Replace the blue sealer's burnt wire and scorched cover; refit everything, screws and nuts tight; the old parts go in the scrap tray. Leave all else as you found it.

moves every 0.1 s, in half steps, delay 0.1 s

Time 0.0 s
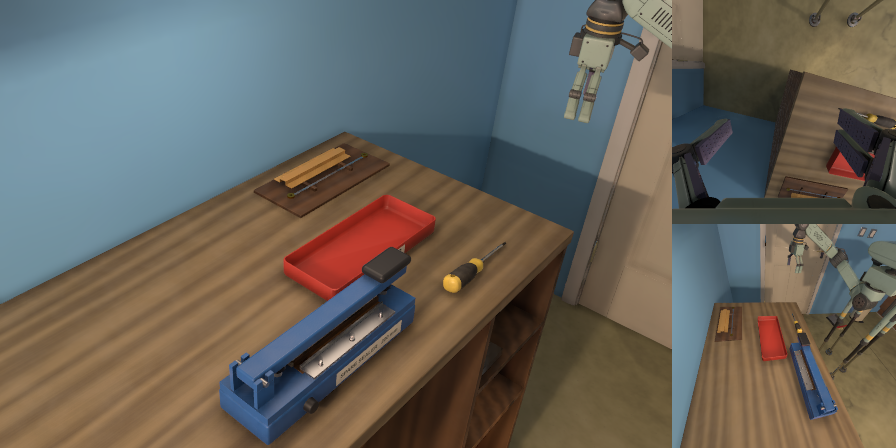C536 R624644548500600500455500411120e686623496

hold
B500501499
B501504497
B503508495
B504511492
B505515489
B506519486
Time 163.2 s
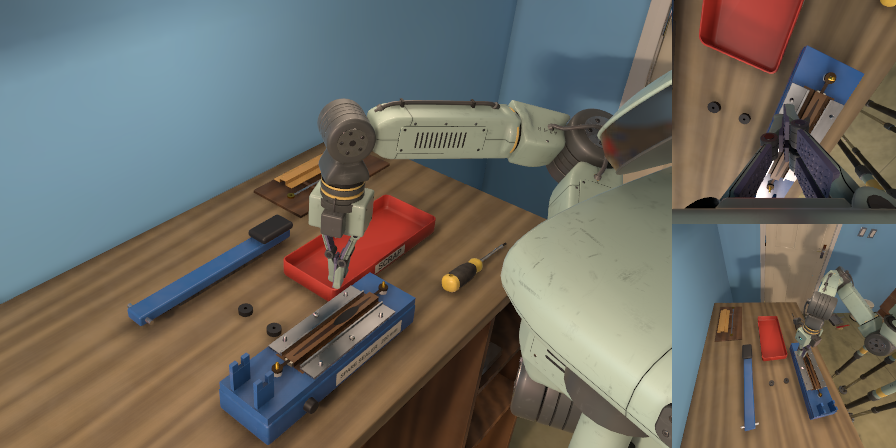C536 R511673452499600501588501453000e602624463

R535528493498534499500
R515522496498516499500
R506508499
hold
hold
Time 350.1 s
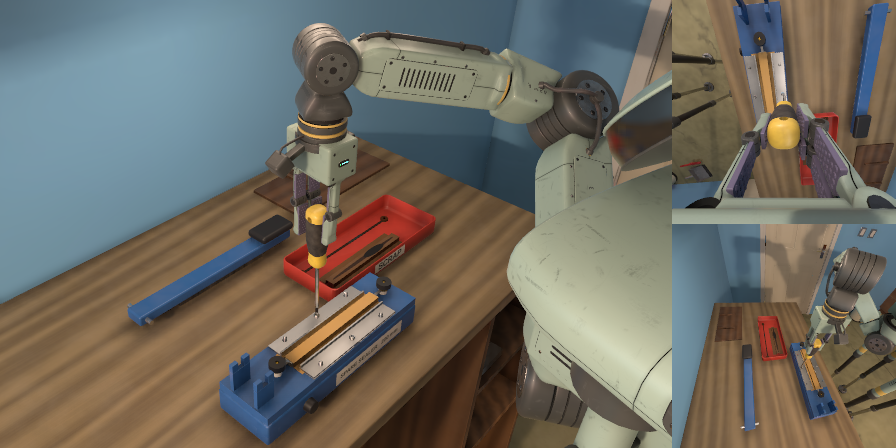C536 R498644443499600501429499570030e583607461

R500494497497408498500
R498498499498394499500
R498500499500392500500e467552528
R501500498503390500500e482526514
R501500498503392500500e496504502
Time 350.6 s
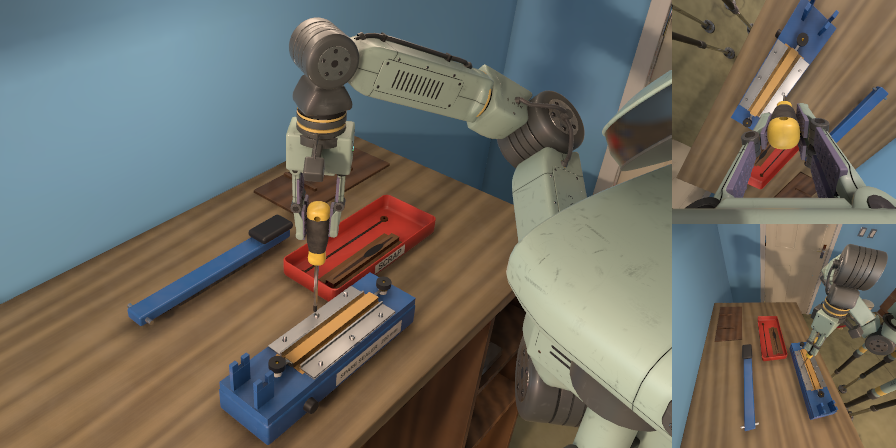C536 R498643443500600500400500490030e576619468

R501500498500392500500e500500500
R501500498498392499500e500502500
R501498498500390500500e503498500
R501498498500390500500e504496498
R503500500500392500500e502502501
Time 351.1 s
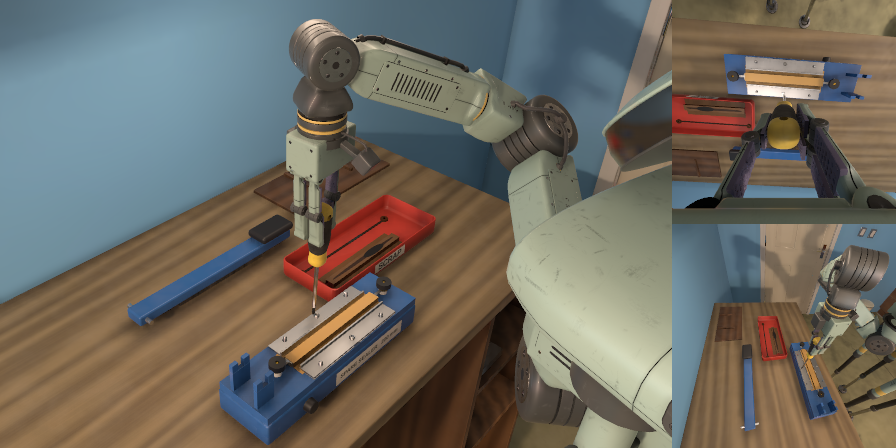C536 R498642442500600500456500410030e576619468

R502500501500390500500e502504501
R502500501500392500500e503498500
R502500501500392500500e504496498
R502500501500390500500e502500501
R502500501500398500500e500500500
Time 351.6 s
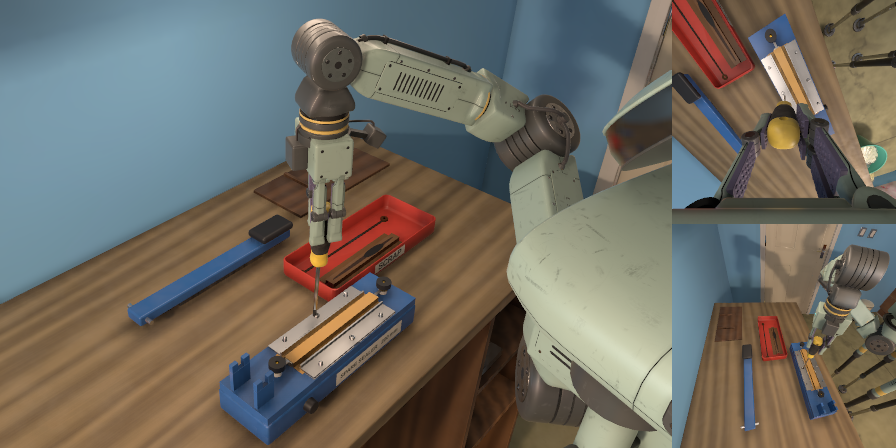C536 R499643442500600500553500415030e577620468

R500506500500434500500e502502501
R500512500
R500510500
R500504500500500500500
hold
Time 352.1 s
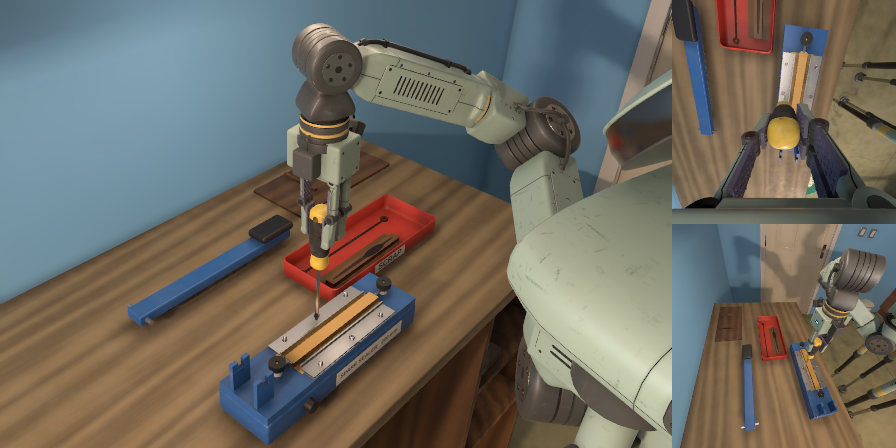C536 R499644442500600500582500443030e577620469

hold
R500504500500528500500
R500504500500554500500
R498504499500564500500e521466481
R498504499502566501500
R498504499502566501500
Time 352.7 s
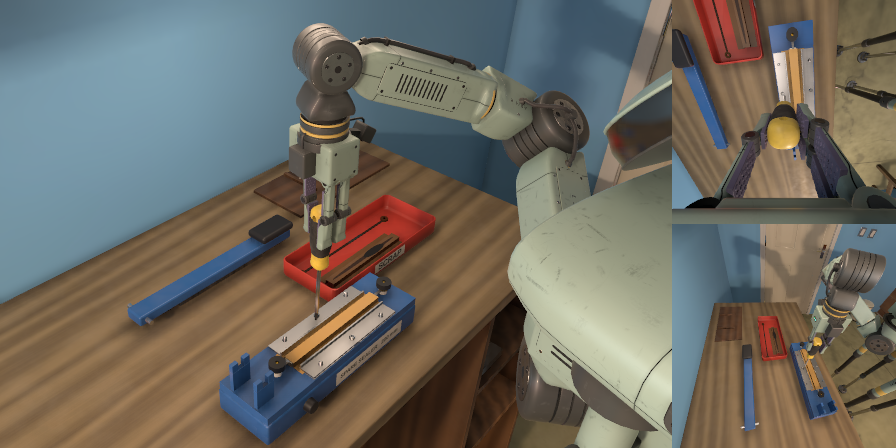C536 R499644442500600500556500417030e581614465

R497504500502566501500e510482490
R497504500500566500500e503492495
R497504500502566501500e500504503
R499504502502564501500e500504503
R498504503502564501500
